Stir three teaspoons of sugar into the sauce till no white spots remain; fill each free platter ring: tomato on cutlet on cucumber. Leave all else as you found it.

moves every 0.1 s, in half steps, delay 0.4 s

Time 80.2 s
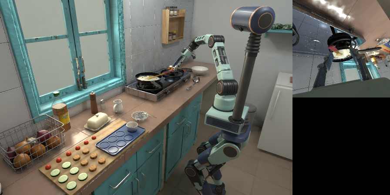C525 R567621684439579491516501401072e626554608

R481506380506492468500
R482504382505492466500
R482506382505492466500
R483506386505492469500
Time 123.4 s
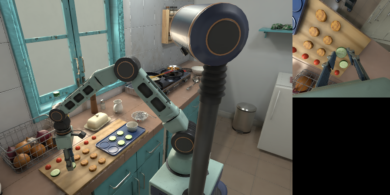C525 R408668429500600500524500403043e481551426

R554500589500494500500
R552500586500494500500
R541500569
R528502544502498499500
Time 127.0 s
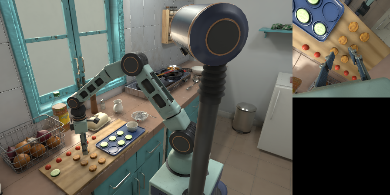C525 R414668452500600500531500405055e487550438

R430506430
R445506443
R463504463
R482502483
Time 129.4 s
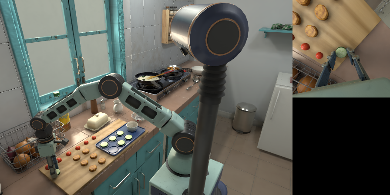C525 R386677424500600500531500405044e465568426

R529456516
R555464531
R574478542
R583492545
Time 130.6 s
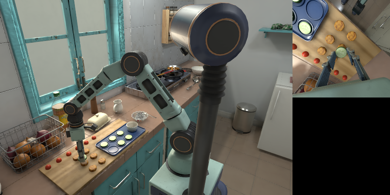C525 R418669442499600500531500405043e487547433

R565500537
R543500525
R521500512
hold
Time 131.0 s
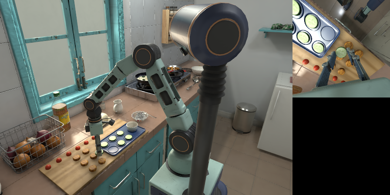C525 R437669453499600500531500405043e499541435

hold
hold
hold
R510504513
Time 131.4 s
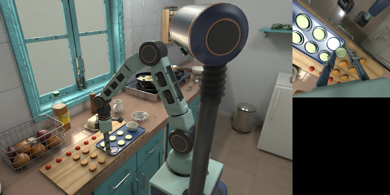C525 R445669458499600500531500405043e505538435

R519508526
R525514534
R523516535
R518518524
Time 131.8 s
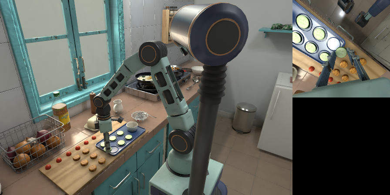C525 R445669458500600500531500405043e505538435

R510518513
R504518505
R501514502500500500505
hold
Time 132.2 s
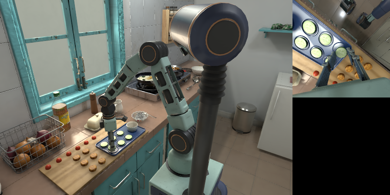C525 R450672465500600500531500405043e506539438

R500502500
hold
hold
hold
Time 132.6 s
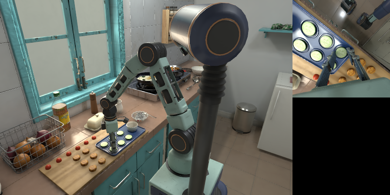C525 R451675466500600500531500405046e505540440

R500478500
R492460496
R464462482
R433478467
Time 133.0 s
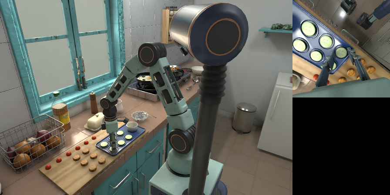C525 R451675466500600500531500405048e504540440

R413498457
R411510454
R427512462
R451508474
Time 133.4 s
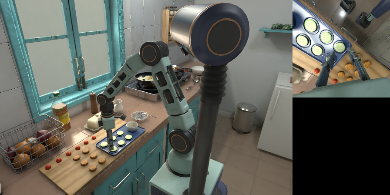C525 R446669463499600500531500405048e506539438

R475504486
hold
hold
hold
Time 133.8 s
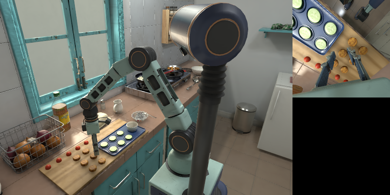C525 R428670454500600500531500405048e494545437

hold
R497514500
R497526500
R497530500
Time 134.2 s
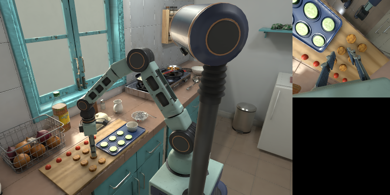C525 R427670453500600500531500405048e493545437

R500526500
R500516500
R500506500
hold
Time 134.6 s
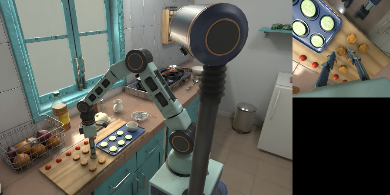C525 R426674453500600500531500405048e492546438

R500500500500500500489
hold
hold
hold
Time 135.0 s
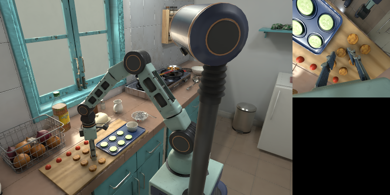C525 R426677453500600500531500405048e490548438

hold
hold
R500486500
R500470500
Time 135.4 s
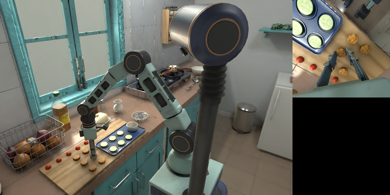C525 R426677453500600500531500405038e490548438

R500464500
R500468500
R500480500
hold
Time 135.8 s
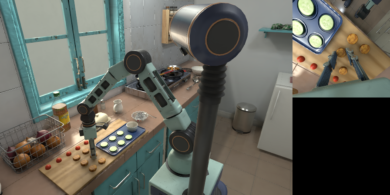C525 R426675453500600500531500405038e490547438

hold
hold
hold
R512500519
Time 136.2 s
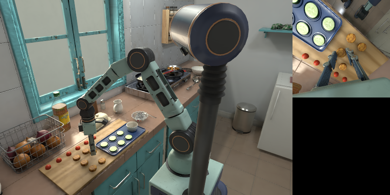C525 R426669453500600500531500405038e493545437

R524498542
R540496570
R549496586
R553496595
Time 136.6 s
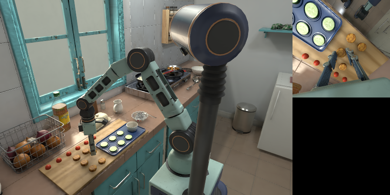C525 R427669453500600500531500405038e493545437

R554496597
R554496597
R552496591
R543496575
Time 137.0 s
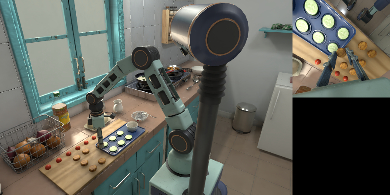C525 R435669469500600500531500405038e498544441

R530498550
R516500528
hold
hold
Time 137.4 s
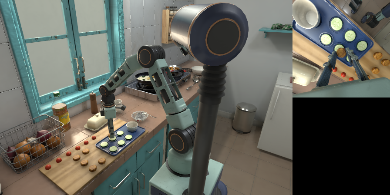C525 R447668490500600499531500405038e504545449

hold
hold
R510500513
R519502526
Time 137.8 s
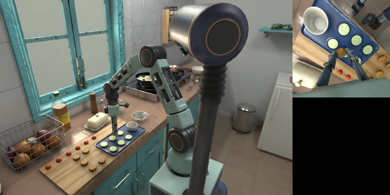C525 R450668495500600500531500405038e505545452

R526506535
R527508537
R521514529
R511518514
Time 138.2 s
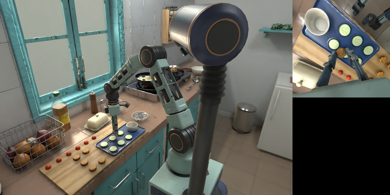C525 R451668497500600500531500405038e506545452

R504516505
R501512502502500499505
R502508499
R499504498500500500500
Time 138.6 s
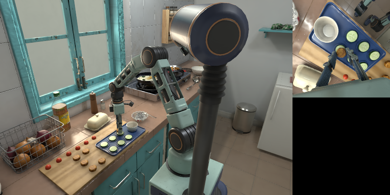C525 R456670504500600500531500405038e507547456

R500500500
hold
hold
hold
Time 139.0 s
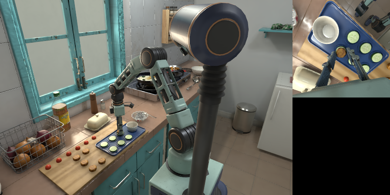C525 R456673504500600500531500405043e506548457

R500478500
R497460492500500500506
R490460463
R480474430
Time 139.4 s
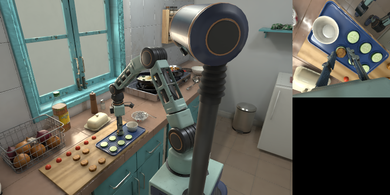C525 R456672504500600500531500405043e507548457

R475490409
R472506399
R472512399
R470512400
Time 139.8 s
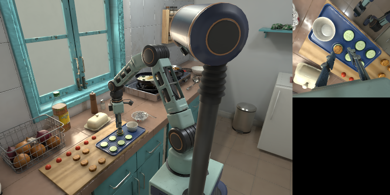C525 R455666499500600500531500405049e508545453

R472510399
R471512397
R472512399
R472512401
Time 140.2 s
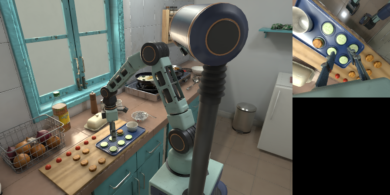C525 R449666477500600501531501405049e507540443

R477508422
R484506445
R491504472
R498502491
